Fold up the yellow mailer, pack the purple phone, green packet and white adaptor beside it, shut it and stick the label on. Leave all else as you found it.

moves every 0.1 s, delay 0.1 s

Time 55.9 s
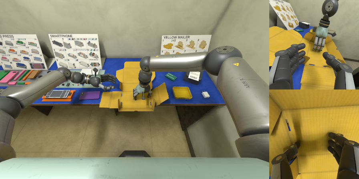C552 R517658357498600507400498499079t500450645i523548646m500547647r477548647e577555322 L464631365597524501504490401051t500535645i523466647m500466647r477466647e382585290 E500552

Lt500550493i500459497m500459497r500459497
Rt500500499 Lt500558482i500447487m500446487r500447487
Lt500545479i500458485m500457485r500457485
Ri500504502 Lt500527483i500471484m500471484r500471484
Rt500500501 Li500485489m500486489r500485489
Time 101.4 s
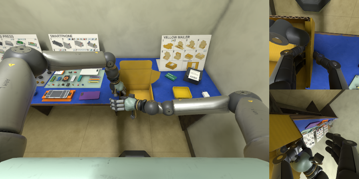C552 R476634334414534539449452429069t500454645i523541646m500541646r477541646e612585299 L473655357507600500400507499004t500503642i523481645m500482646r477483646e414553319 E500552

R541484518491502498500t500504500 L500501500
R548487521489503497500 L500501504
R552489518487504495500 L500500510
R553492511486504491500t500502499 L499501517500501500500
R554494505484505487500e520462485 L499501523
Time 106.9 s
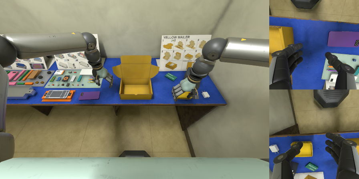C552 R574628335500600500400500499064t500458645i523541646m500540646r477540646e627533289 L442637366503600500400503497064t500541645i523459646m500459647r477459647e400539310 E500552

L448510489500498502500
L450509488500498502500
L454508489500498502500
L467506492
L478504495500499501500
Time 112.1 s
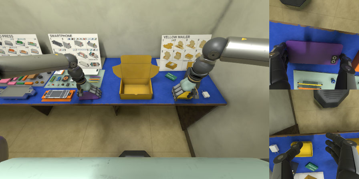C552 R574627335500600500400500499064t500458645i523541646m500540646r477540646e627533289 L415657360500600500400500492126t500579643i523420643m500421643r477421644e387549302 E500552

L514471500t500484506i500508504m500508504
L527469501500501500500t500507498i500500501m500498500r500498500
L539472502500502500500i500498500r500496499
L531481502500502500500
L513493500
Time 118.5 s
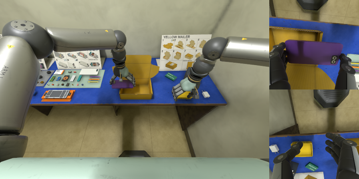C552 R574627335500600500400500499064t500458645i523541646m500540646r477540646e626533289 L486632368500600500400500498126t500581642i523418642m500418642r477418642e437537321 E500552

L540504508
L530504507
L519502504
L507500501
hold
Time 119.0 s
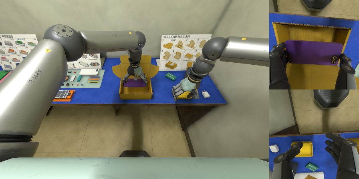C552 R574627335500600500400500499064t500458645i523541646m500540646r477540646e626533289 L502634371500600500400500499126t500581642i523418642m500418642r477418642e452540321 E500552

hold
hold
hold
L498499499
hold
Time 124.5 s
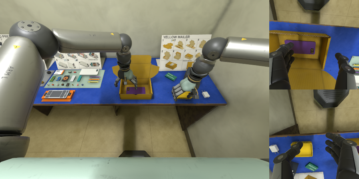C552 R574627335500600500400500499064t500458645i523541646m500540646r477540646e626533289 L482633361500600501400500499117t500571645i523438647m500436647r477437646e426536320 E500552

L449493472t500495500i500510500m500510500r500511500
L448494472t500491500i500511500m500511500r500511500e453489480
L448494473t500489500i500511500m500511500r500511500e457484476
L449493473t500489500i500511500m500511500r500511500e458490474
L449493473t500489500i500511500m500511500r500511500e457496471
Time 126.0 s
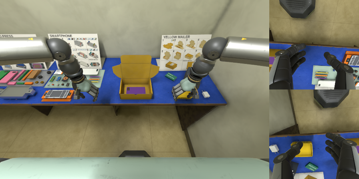C552 R574627335500600500400500499064t500458645i523541646m500540646r477540646e627533289 L433628335500600500400500499048t500535645i523469646m500469646r477469646e380531292 E500552

Lt500499500i500498500m500497500r500498500
Li500498500m500498500r500498500
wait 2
B501500500
B507499500
B519498501
B532497502
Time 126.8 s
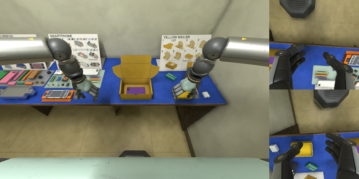C552 R575627336500600501400500499064t500458645i523541646m500540646r477540646e627533292 L433627336500600500400500499050t500535644i523467646m500467646r477467646e381531295 E500552

L501502503 B540496502
B542495502
B538496501
B528497501
B515499501
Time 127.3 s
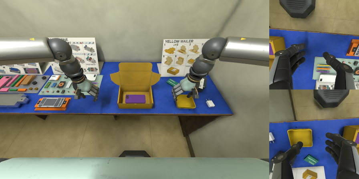C553 R574628335500600499400500499064t500458645i523541646m500540646r477540646e626533288 L433628335500600499400500499050t500535644i523467646m500467646r477467646e380531291 E500552

hold
hold
hold
hold
hold
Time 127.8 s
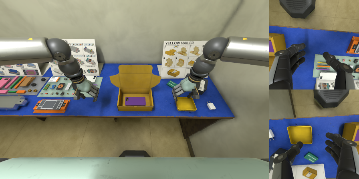C552 R574627336500600501400500499064t500458645i523541646m500540646r477540646e627533290 L433627336500600500400500499050t500535644i523467646m500467646r477467646e381531293 E500552

hold
hold
hold
hold
R500500500
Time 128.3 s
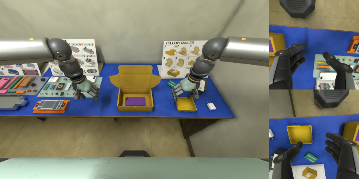C552 R574627335500600500400500499064t500458645i523541646m500540646r477540646e627533289 L433628335500600500400500499050t500535644i523467646m500467646r477467646e380531292 E500552

R501502507500497500500t500496500i500503500m500504500r500504500
R503504516500492500500t500493500i500506500m500507500r500507500
R505507528500487500500r500506500
R506511540500482500500
R507513547500478500500
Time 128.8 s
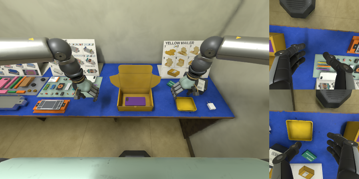C552 R576630345500600500401500485076t500453645i523546646m500546647r477546646e621534295 L433628335500600500400500499050t500535644i523467646m500467646r477467646e380531293 E500552

R508513550501477500500e471503527
R508513550501477500500e468504527
R509513550501477500500e463508529
R508513549501477500500e461514528
R507512543501479500500e462519525
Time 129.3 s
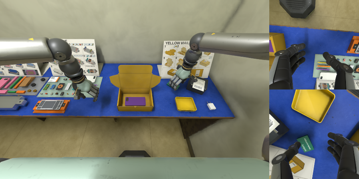C552 R581638372500600499417499445078t500452645i523546646m500547646r477547646e603538310 L433628335500600500400500499050t500535644i523467646m500467646r477467646e380531292 E500552

R505509532501485500500e468517519
R503505521501490500500e477515513
R502501509501495499500
hold
R500499498501500500500
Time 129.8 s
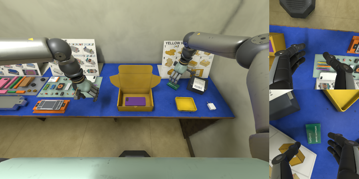C552 R583641386500600499430500428078t500452645i523546646m500547646r477547646e594543316 L433628335500600500400500499050t500535644i523467646m500467646r477467646e380531292 E500552

hold
hold
hold
R500499499
R500503499
R500509498
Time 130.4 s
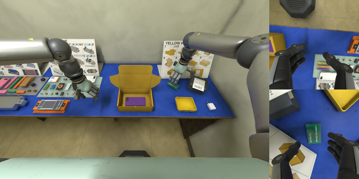C552 R583641386500600500430500428078t500452645i523546646m500547646r477547646e594544315 L433628335500600500400500499050t500535644i523467646m500467646r477467646e380531292 E500552

R501518498
R501528498
R500531497e494527504
R500525498
R500517498
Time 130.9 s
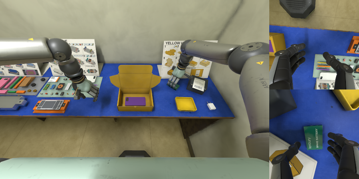C552 R583654385500600500430500428078t500452645i523546646m500547646r477547646e593553317 L433628335500600500400500499050t500535644i523467646m500467646r477467646e380531292 E500552

R500510498
R500503499
hold
R500500498
hold
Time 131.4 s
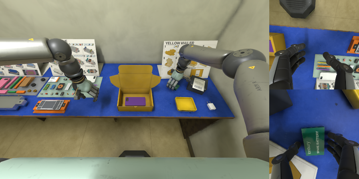C552 R583658385500600500430500428078t500452645i523546646m500547646r477547646e592555317 L433628335500600500400500499050t500535644i523467646m500467646r477467646e380531292 E500552

hold
hold
hold
R501498498
hold
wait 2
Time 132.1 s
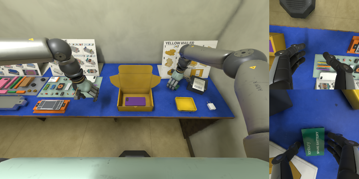C552 R583658385500600500430500428077t500452645i523546646m500547646r477547646e592555317 L433628335500600500400500499050t500535644i523467646m500467646r477467646e380531292 E500552

Rt500504500i500496500m500496500r500496500
Rt500508500i500493500m500493500r500493500
Rt500511500i500490500m500490500r500490500
Rt500511500i500489500m500489500r500489500
Rt500507500i500494500m500493500r500494500
Ri500498500m500498500r500498500
Rt500507499i500497500m500498500r500497500
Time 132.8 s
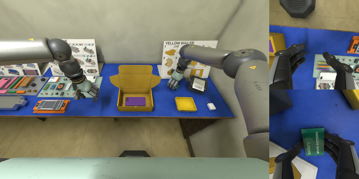C552 R583658385500600500430500428055t500463645i523535646m500536647r477535647e592555317 L433628335500600500400500499050t500535644i523467646m500467646r477467646e380531292 E500552

Rt500511498i500495500m500496500r500495500
Rm500495499
Rt500511498i500492499m500493499r500493499
R500497498t500511498
R500494498
R499487496500501500500
R497478492500502500500
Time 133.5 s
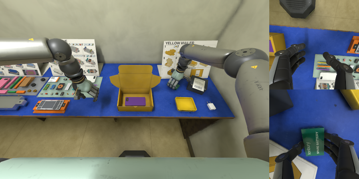C552 R583656384500600500430500429054t500464645i523535647m500535647r477535647e594553316 L433628335500600500400500499050t500535644i523467646m500467646r477467646e380531292 E500552

R493474483500503500500
R487475469500506500500
R481479458500508500500
R478482451500509500500
R476483448499510500500e524491483
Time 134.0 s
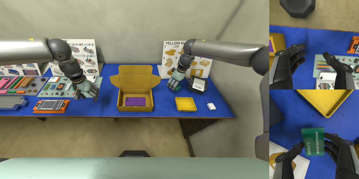C552 R575644368500600501422501437054t500464645i523535647m500535647r477535647e609545308 L433628335500600500400500499050t500535644i523467646m500467646r477467646e380531292 E500552

R475484448499510500500e517487486
R472484453499511500500e509485491
R466484458499514501500e499486498
R459485467499517501500e487483506
R451485477499520500500e475486515
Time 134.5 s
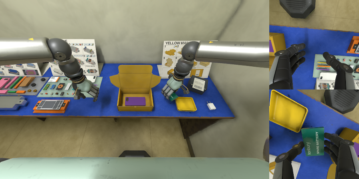C552 R558636345500600501409500458054t500464645i523535647m500535647r477535647e613537304 L433628335500600500400500499050t500535644i523467646m500467646r477467646e380531292 E500552

R446485484499522500500e463483520
R444486487499523500500e458483520
R444488491500521500500e456491520
R444492496500517500500e455500520
R445498502500511501500e453502518
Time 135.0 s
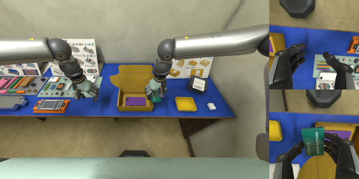C552 R528629339501600500400501495054t500464645i523535647m500535647r477535647e591531314 L434628335500600500400500499050t500535644i523467646m500467646r477467646e381531292 E500552

R445505508499505501500
R446508512
R447509512
R456507510
R471504507
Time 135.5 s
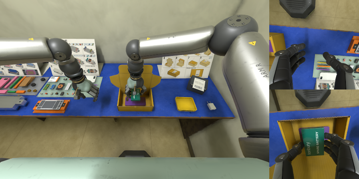C552 R500633345501600499400501500054t500464645i523535647m500535647r477535647e564535321 L434628335500600500400500499050t500535644i523467646m500467646r477467646e381531292 E500552

R485502503
R496500500501501501500
R501499499
hold
hold
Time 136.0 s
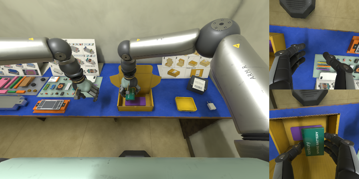C552 R495634346500600500400500501054t500464645i523535647m500535647r477535647e560536321 L434628335500600500400500499050t500535644i523467646m500467646r477467646e381531292 E500552

hold
hold
R502500500
hold
hold
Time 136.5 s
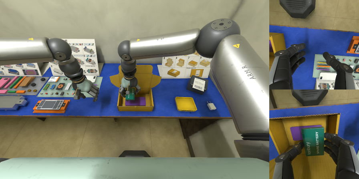C552 R496634347500600500400500501054t500464645i523535647m500535647r477535647e560537321 L434628335500600500400500499050t500535644i523467646m500467646r477467646e381531292 E500552

hold
R500507499e495501500
R499517499e493507501
R498528499e492519503
R499537499e493527504
R500536499e491524502
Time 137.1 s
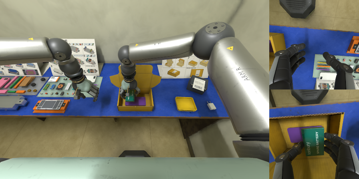C552 R495644347500600500400500501054t500464645i523535647m500535647r477535647e557543322 L434628335500600500400500499050t500535644i523467646m500467646r477467646e381531292 E500552

R501528499
R501515498
R501506498
R501502499
hold
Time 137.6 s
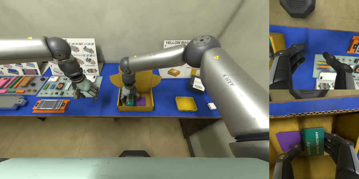C552 R495654347500600500400500501053t500464645i523535647m500535647r477534646e556548322 L434627335500600500400500499050t500535644i523467646m500467646r477467646e381530292 E500552

hold
Rt500506500i500496500m500497500r500497500
Rt500499500i500500501m500500501r500499500
Ri500501500m500501500r500501500
Rr500501500
Rt500499500i500501500m500501500r500501500
Ri500502500m500502500r500502500
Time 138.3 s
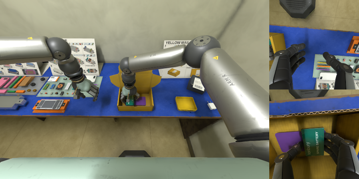C552 R495654347500600500400500501057t500461645i523536647m500536647r477536647e556548322 L434627335500600500400500499050t500535644i523467646m500467646r477467646e381530292 E500552

Rt500495500i500505500m500505500r500505500
Rt500494500i500506500m500506500r500506500
Rt500495500
hold
Rt500499500
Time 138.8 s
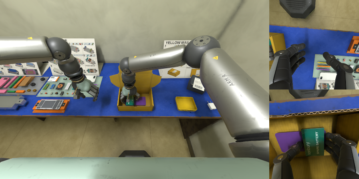C552 R495654347500600500400500501068t500456645i523542647m500542647r477542647e556548322 L434627335500600500400500499050t500535644i523467646m500467646r477467646e381530292 E500552

Rr500501500
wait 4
R501498499
hold
R501498499
R501497499
R501492499
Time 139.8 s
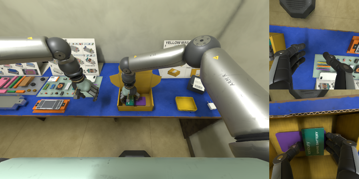C552 R495653347500600500400500501068t500456645i523542647m500542647r477542647e556547322 L434627335500600500400500499050t500535644i523467646m500467646r477467646e381530292 E500552

R501485499
R501482499
R501482499
R501487499
R501494499
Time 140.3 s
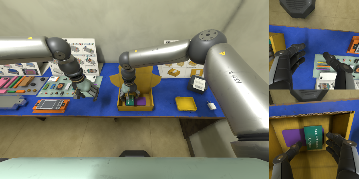C552 R495645347500600500400500501068t500456645i523542647m500542647r477542647e558543322 L434627335500600500400500499050t500535644i523467646m500467646r477467646e381530292 E500552

hold
hold
R501491499t500503500i500497500m500497500r500496500
R504482498t500505500i500495500m500495500r500495500
R512474496500499500500r500495500
R523471493t500501500i500500499m500500499r500499500
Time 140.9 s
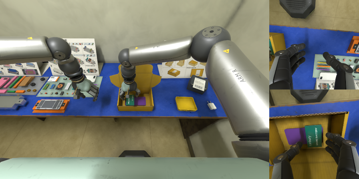C552 R496640346500600500400500500063t500459645i523539647m500539647r477539647e561539321 L434627335500600500400500499050t500535644i523467646m500467646r477467646e381530292 E500552

R538475490500499500500t500504500i500498500m500498500r500498500e536480495
R549482489500498500500t500501500
R555490490t500502500i500499500m500499500r500499500
R556496492t500506499i500496500m500497500r500496500
R557499495500499500500t500502500i500499500m500499500r500499500
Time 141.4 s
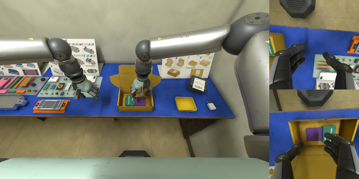C552 R519632342500600500400500498058t500461645i523537647m500537647r477537647e586532317 L434627335500600500400500499050t500535644i523467646m500467646r477467646e381531292 E500552

R557502496e544499483
R558503497500499499500t500499500e543498480
R558503497t500499500e541501478
R557503496499499500500e539503476
R557502497e539503473
